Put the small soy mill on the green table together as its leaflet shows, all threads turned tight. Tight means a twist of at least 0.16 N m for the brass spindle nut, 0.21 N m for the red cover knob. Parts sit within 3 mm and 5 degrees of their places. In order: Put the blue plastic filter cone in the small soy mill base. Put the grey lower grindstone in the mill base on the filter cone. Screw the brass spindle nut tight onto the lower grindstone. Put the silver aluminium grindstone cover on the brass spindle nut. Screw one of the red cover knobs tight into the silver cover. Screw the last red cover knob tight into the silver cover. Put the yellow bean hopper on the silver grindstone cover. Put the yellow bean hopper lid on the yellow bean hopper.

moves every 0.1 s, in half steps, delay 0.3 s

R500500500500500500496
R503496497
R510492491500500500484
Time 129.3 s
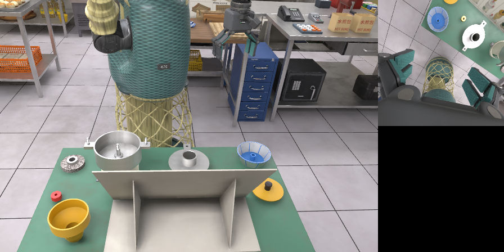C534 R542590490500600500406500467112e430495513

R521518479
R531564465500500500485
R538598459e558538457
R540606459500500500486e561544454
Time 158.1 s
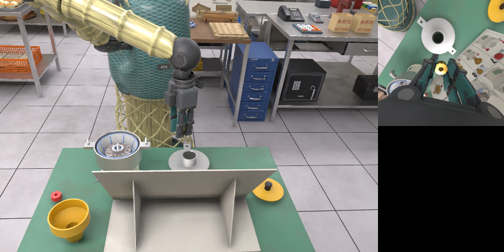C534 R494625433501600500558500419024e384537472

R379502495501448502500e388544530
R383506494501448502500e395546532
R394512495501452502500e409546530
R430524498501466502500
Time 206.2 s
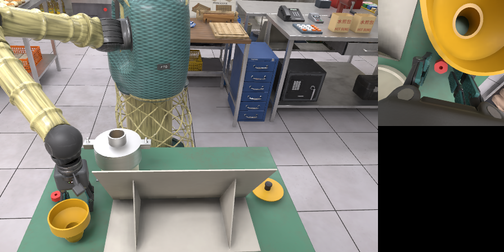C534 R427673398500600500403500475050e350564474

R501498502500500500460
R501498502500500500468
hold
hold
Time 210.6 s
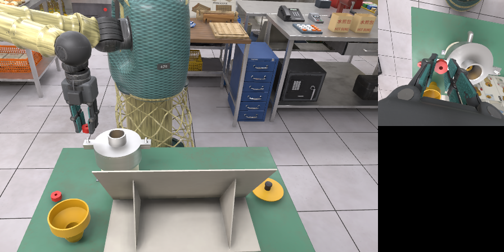C534 R430626432500600500600500493027e326565492

R502510499500458500500
R501508502500450500500
R501506502500448500500e497516497
R501508502500446500500
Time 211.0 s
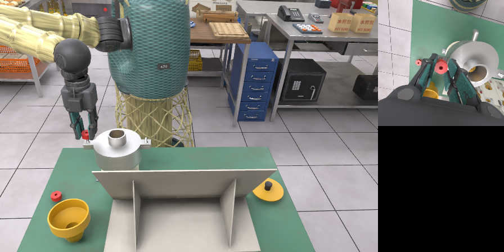C534 R430630430500600500600500509027e327566491

R502508499500450500500
R502502499500470500500
R503498501500490500500
hold
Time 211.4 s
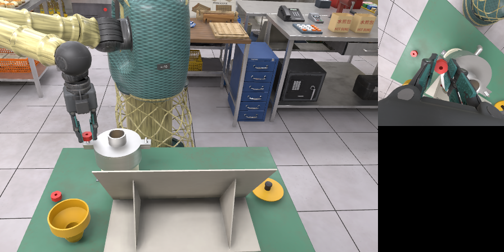C534 R429632430500600500589500546027e326568491

hold
R500506500
R501512502499508498500
R503510501499542498500
R503508501500580500500
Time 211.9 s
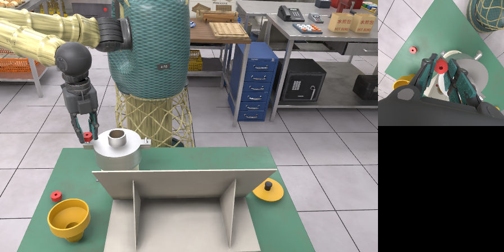C534 R430632430500600500586500550027e326569491

R502508499500598500500e503494501
R502508499500602500500e502498499
R502508499500602500500e504490501
R503508501500604500500e504488501
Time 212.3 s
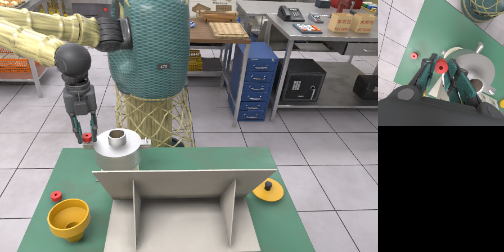C534 R429632430500600500599500513027e326567491

R503508501500602500500e504490501
R503508501500602500500e506490500
R503508501500604500500e505486503
R503508501500604500500e505486503
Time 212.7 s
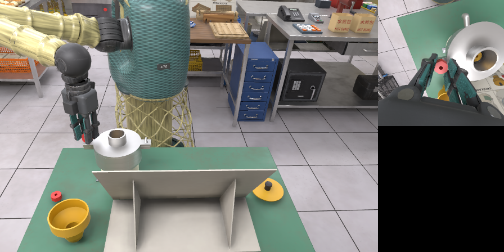C534 R429632430500600500581500441027e327565492

R503508501500604500500e505486503
R503508501500608500500e507484502
R503508501498608501500e507484502
R503508501499608503500e507484502
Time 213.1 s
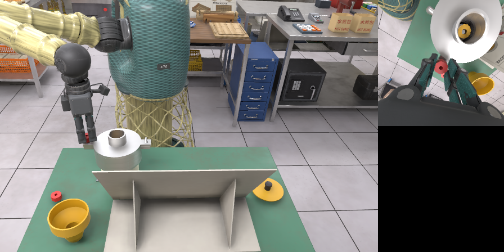C534 R429632430500600500518500402027e328561493

R502508499500608500500e509484501
R502506499500606500500e508480504
R503506501500606500500
R503506501500608500500e510476505
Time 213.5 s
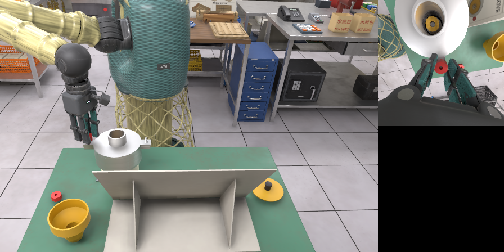C534 R429633430500600500442500419027e329557494

R503506501500608500500
R503506501500608500500e511480503
R503506501498608501500
R503506501500606500500e514474504
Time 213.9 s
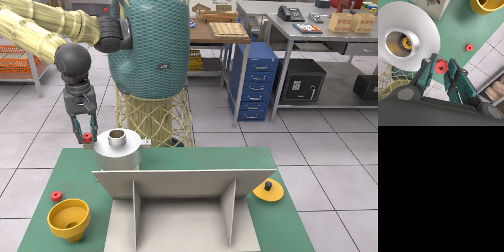C534 R429633430500600500401500485027e331552495

R502506499500606500500
R503506501500608500500e515470508
R503506501500608500500e519470507
R503506501500608500500e523468506
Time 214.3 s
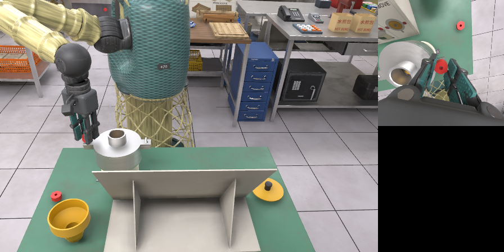C534 R429633430500600500420500560027e334546497

R503506501500594500500
R502506499500554500500
hold
hold
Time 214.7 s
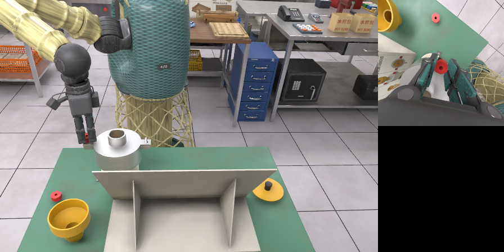C534 R429633430500600500486500599027e338538499

R503502501500502500510e499504498
R501500502500494500509e496506499
R500498500500454500500e488520495
R500496500500414500500e481534491
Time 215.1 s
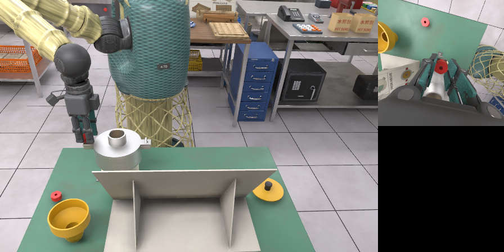C534 R429633430500600500501500600027e338538499

R500498500500396500500
R500500500500394500500e482536489
R503500501500394500500
R503500501500396500500e486532490
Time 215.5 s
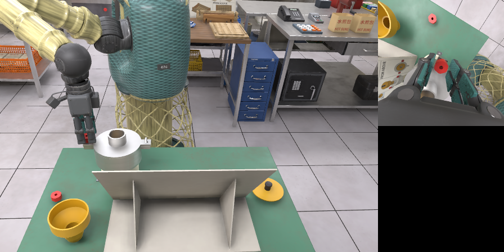C534 R429632430500600500459500591036e335543498

R501500502500396500500
R501500502502396499500e489530491
R500500500502396499500
R502500499500394500500e491526492
